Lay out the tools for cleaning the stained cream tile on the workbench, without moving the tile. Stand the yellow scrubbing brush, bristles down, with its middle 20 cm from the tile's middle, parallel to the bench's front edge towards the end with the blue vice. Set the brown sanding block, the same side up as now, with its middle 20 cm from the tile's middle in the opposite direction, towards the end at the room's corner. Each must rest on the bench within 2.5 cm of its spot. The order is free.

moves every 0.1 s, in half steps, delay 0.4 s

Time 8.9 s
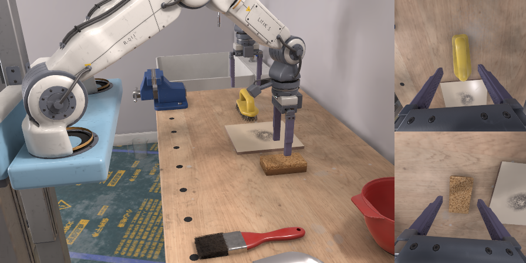C523 R550607477500600500488500599080e494504451 L537596577500600501599500512080e479501545

R462480495
L484492497
L494498499
R498498499
hold
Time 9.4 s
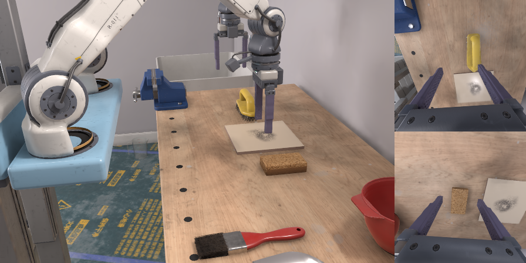C523 R536592475500600500488500599080e481489447 L524581575500600501599500512080e466487540

hold
hold
hold
hold
hold
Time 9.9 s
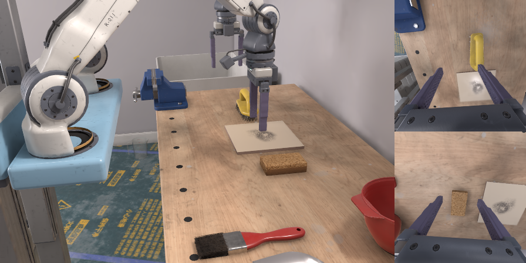C523 R534591475500600500488500599080e479488447 L521580575500600500599500512080e464486540

hold
hold
hold
hold
hold
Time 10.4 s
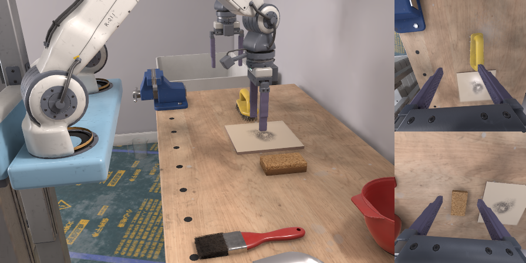C523 R534591475500600500488500599080e479488446 L521580575500600500599500512080e464486540

hold
